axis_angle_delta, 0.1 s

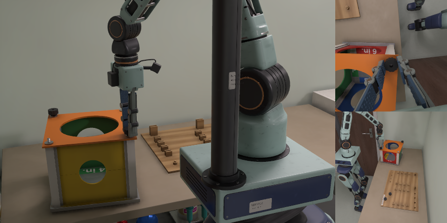R 347 223 238, 0 0 -100, -99 -15 0, 30. Base. Camera -800 486 696, 90 -29 -33, -32 -95 -2

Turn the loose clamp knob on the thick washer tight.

rotation: -0.01 0.00 1.00 6.5; gripper: 0.0
